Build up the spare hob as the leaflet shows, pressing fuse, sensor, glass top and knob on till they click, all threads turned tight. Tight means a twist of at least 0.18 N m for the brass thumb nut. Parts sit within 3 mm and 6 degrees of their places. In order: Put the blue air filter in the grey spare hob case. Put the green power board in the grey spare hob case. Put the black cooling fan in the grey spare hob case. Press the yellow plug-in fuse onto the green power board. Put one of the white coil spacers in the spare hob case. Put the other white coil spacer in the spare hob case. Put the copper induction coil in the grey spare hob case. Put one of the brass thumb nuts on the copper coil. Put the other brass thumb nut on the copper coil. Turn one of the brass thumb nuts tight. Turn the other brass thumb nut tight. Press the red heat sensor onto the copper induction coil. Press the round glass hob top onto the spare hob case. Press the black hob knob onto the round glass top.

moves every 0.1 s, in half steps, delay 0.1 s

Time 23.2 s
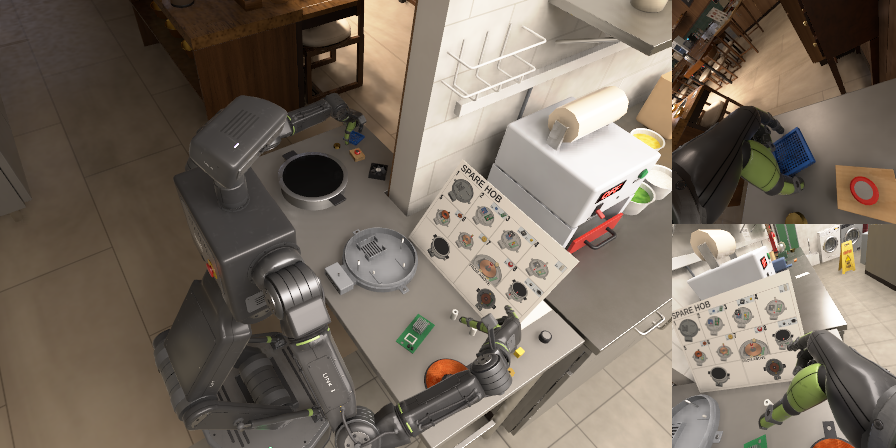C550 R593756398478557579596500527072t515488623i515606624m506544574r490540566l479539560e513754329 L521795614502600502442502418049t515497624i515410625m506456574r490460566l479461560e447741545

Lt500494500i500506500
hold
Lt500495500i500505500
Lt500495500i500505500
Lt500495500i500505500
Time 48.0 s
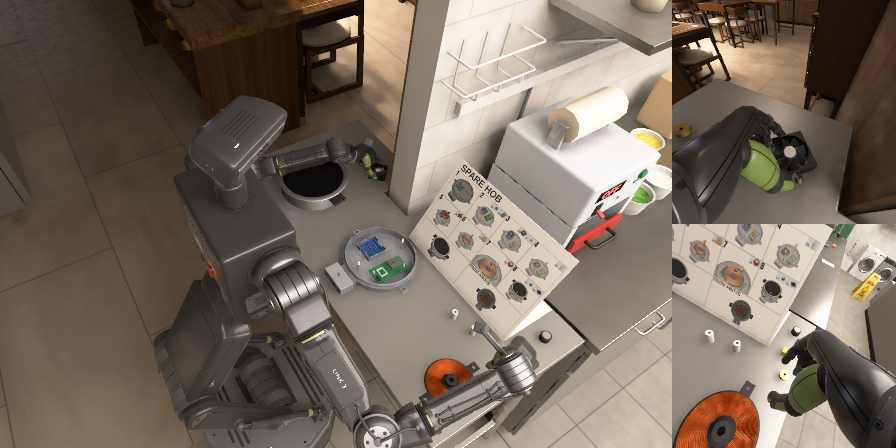C550 R600770377484597521580500560029t515516624i515577625m506544574r490540566l479539559e521743326 L540795567556582487478500402037t515490624i515420625m506456571r491460564l479461557e433766530

Lt501486499m500500497r500500497l501500497
Lm500500497
Lm500500497r499500497l500499498
Lm500500497l500500498
L493488500m500500497r500500497l500500498
L483472500500502500500
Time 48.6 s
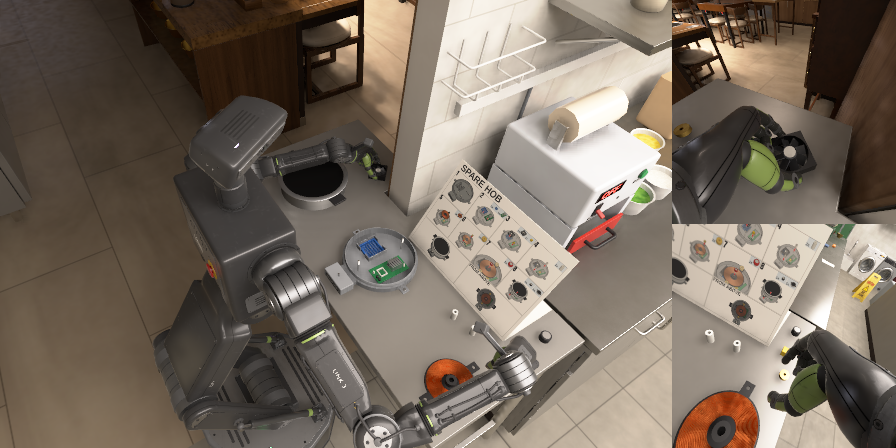C550 R600770377484597521580500560029t515516624i515577625m506544574r490540566l479539559e521743326 L540794566556582487478500402037t515490624i515420625m506456567r490460559l479460554e433766530

L469454498500506500500m500500497r500499498l500499498
L451440494500510500500
L441430481500512500500e440472533
L439424465500516500500m500499499r500499499l500499499
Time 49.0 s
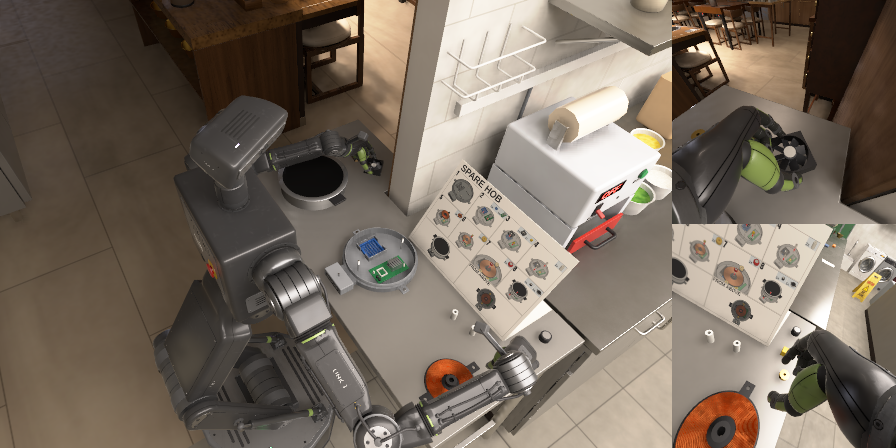C550 R600770378484597521580500560029t515516624i515577625m506544574r490540566l479539559e521743326 L533784565555582485473500404037t515490624i515421625m506456563r490459557l479459552e423762535

L448426447500520500500
L459434428500522500500
L471444414497524500500r499498499
L481454404497526500500
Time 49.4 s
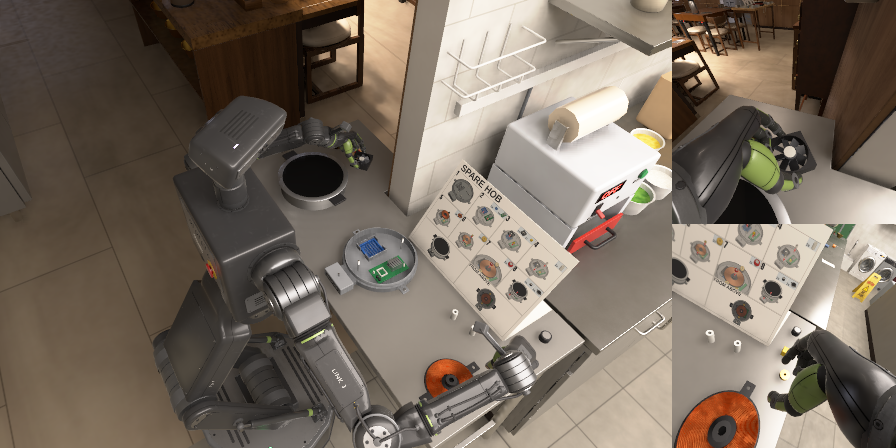C550 R599770378484597521580500560029t515516624i515577625m506544574r490540566l479539559e521743326 L523770552553582478460501408037t515490624i515421625m506455563r490459556l478458551e414757539

L492462399498526501500
L498472397498526501500
L504482395498526501500
L510492393500528500500
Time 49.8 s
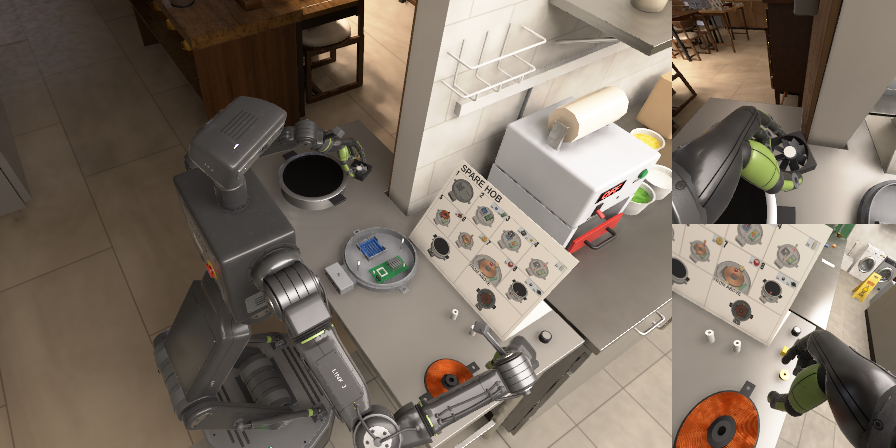C550 R599770377484597521580500560029t515516624i515577625m506544574r490540566l479539559e521743326 L521763530547582468444500417037t515490624i515421625m506455563r490457556l478458551e417758539

L515500394500528500500
L517508395497526500500e542520483
L519516398497524500500
L519528401500524500500
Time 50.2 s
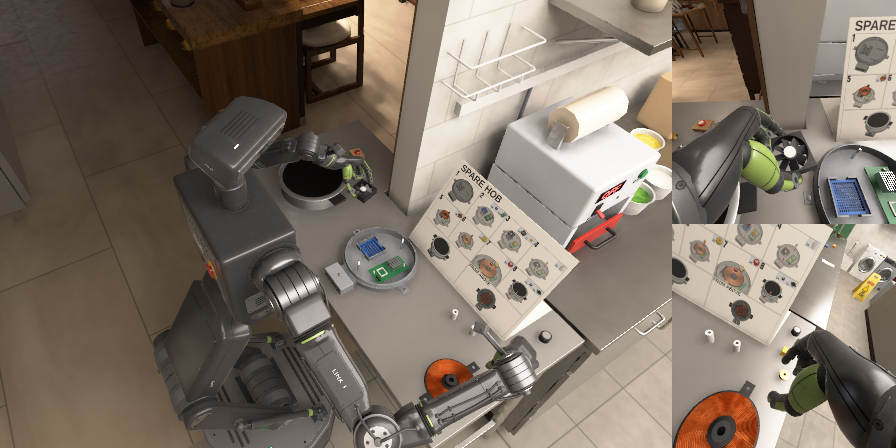C550 R600771377484597521580500560029t515516624i515577625m506544574r490540566l479539559e521743326 L525764507540582459429499430037t515490624i515421625m506455563r490457556l478458551e426763534

L519540408500522500500
L519552416499520498500
L517560432499516498500
L511564452500514500500
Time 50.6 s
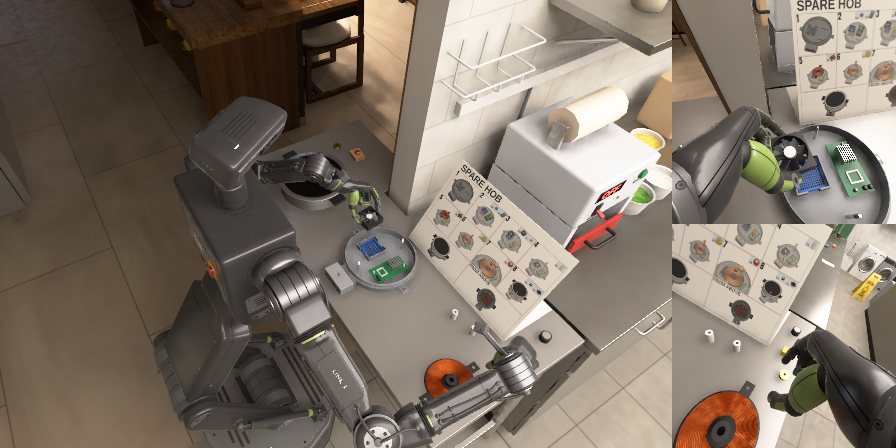C550 R600770377484597521580500560029t515516624i515577625m506544574r490540566l479539559e521743326 L529774488533582453419499442037t515490624i515421625m506455563r490457556l478458551e431770526

L506562468500510500500
L502558483499508498500
L501540494
L497518500500502500500
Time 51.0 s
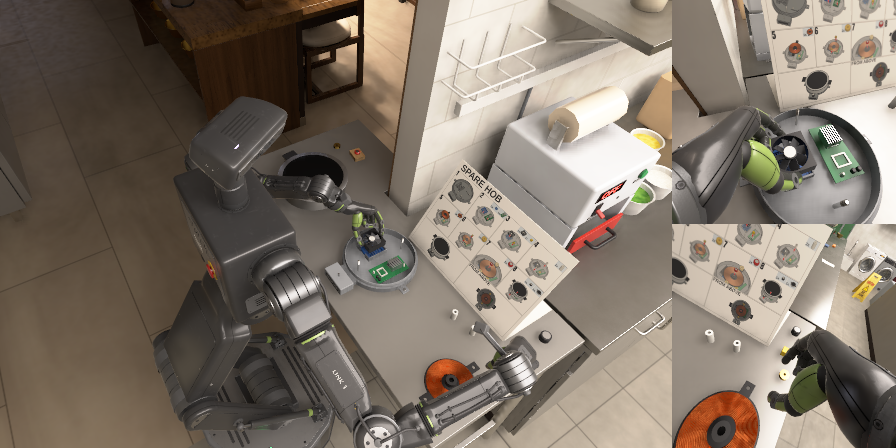C550 R599770377484597521580500560029t515516624i515577625m506544574r490540566l479539559e521743326 L531788482529582451415499448037t515490624i515421625m506455563r490457556l478458551e428773523

hold
hold
hold
L500498503499500498500
L501498504
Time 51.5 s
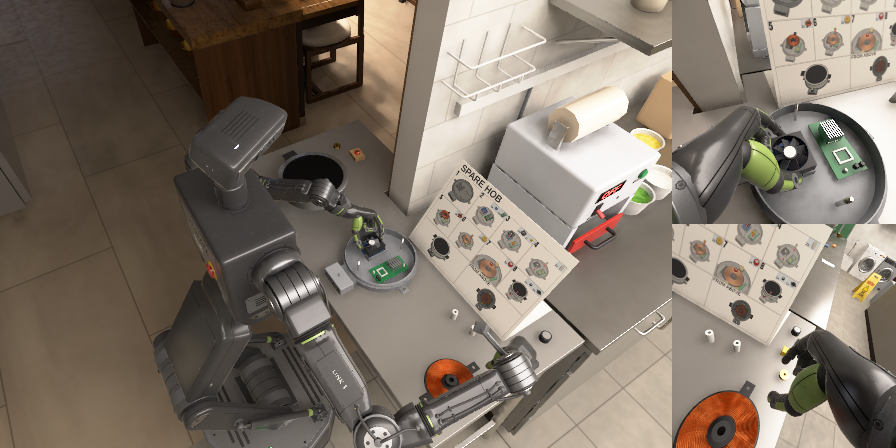C550 R600770377484597521580500560029t515516624i515577625m506544574r490540566l479539559e521743326 L531789482529582451414499448037t515490624i515421625m506455563r490457556l478458551e428773523

L499502506
L498504504
L498506501
L497506500
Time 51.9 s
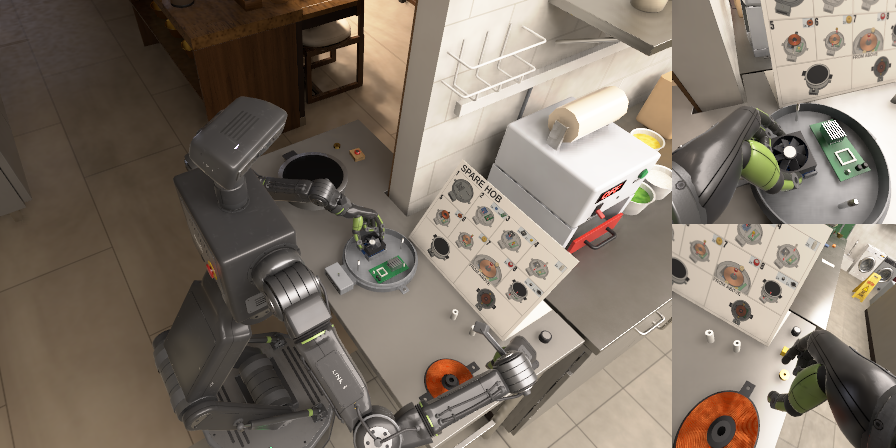C550 R600770377484597521580500560029t515516624i515577625m506544574r490540566l479539559e521743326 L531790482529582451414499448037t515490624i515421625m506455563r490457556l478458551e428773523

L497506500
L498506501
L498506501
L497504500
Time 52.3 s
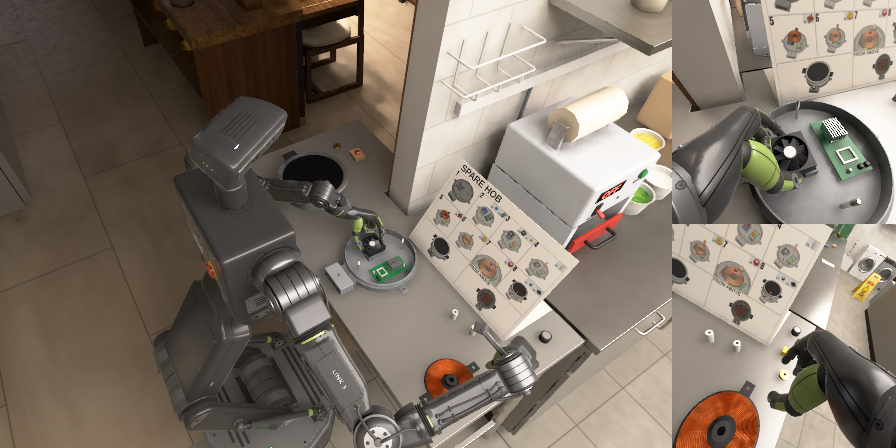C550 R599770377484597521580500560029t515516624i515577625m506544574r490540566l479539559e521743326 L531792482529582451414499448037t515490624i515421625m506455563r490457556l478458551e427773522

L496502501
L496502501
hold
L498502501498500501500
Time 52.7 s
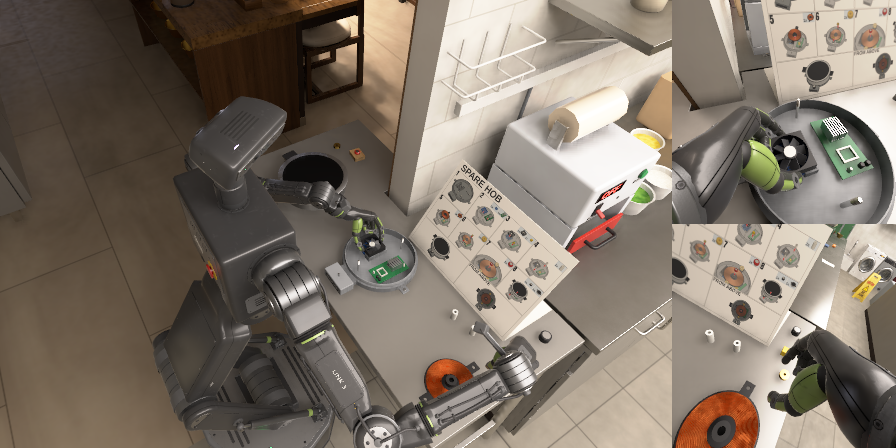C550 R599770377484597521580500560029t515516624i515577625m506544574r490540566l479539559e521743326 L531792482530582450414500448037t515490624i515420625m506455563r490457556l478458551e427773522

hold
L497498500500500500500
hold
hold
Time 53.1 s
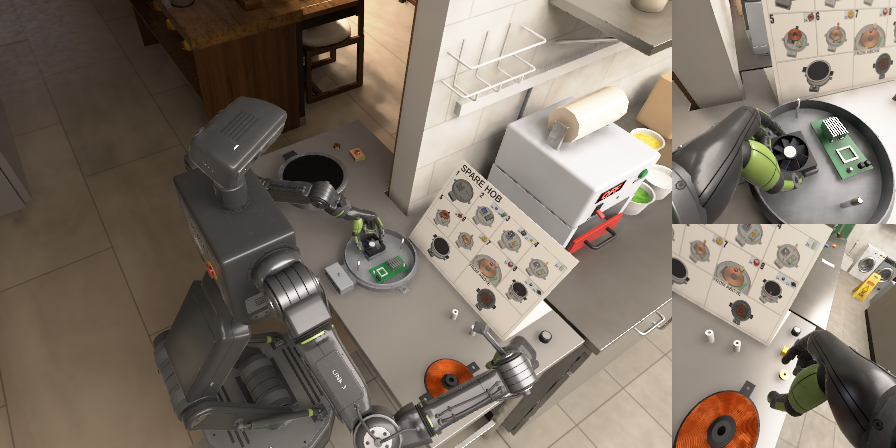C550 R600770377484597521580500560029t515516624i515577625m506544574r490540566l479539559e521743326 L531792482529582450414499448037t515490624i515421625m506455563r490457556l478458551e427773522

hold
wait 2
R517496512t500505500i500496500 L498498501t500490499i501510499
R538498524 Lt500496500i500503500
R554512535i500496500 Lt500501500i500499500
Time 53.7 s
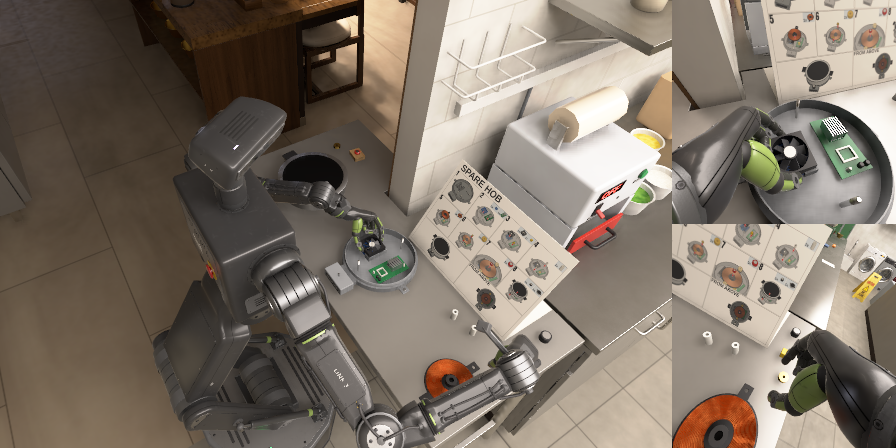C550 R604770380484597521580500560024t515520624i515574625m506544574r490540566l479539559e525742329 L531792482529582450414499448038t515491624i515420625m506455563r490457556l478458551e427773522

R560530540t500504500i500496500 L498494501t500503500i500497500
R562540539r500500499 L497478502t500505500i500495500
R556542535r499500500 L494460509500502500500t500507500i500491500m500501505r500502504l500501504
R546540531t500503500i500497500 L480456533501502502500t500503500i500493500m500501506r500501504l500501503
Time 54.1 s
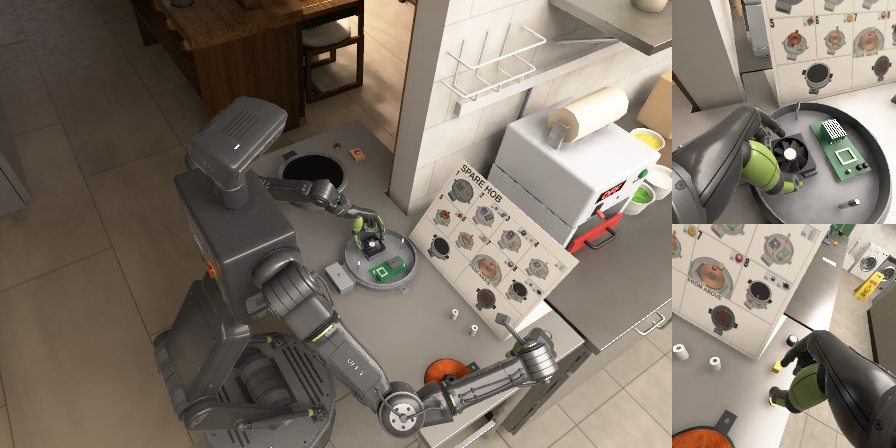C550 R617779387483596521580501560019t515523624i515570625m506544574r490540566l479539559e536745342 L531788483529582450414499449046t515496624i515414625m506456564r490458557l478459552e428772523

R536538525t500499500i500501500 L464460559504502502500t500499500m500500506r500502507l501502506
R526536521t500504499i500496499 L454464579507504502500t500498500m500500506l500501503
R516532515t500499500i500501500r501500500 L449470588508504504500m500500505r500500503l500500503
R508520507 L448474591509504506500m500500504r500500502l500500502
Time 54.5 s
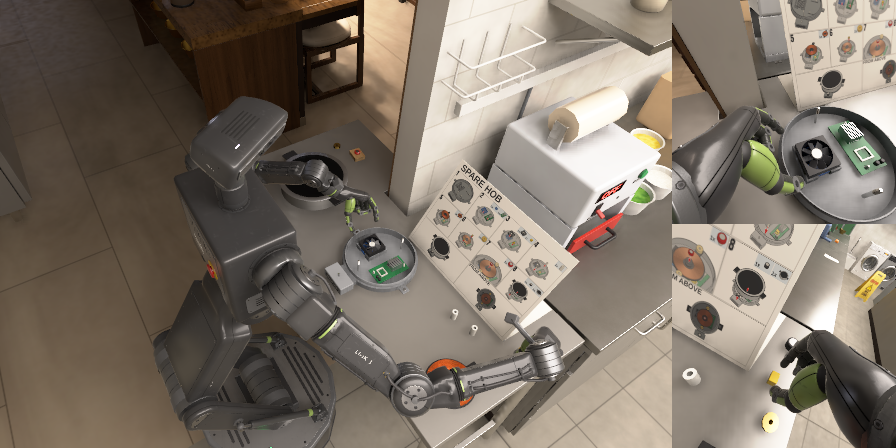C550 R623787392484596521580501560016t515525624i515568625m506544574r490540566l478539559e540746351 L523780498526584453413500450048t515496624i515410625m506456572r490460563l478460557e419763535

L448476591510506507500m500500502r500500502
L449476593512506506500
L449478593512506506500r500500502l501500501
L448480591512506506500
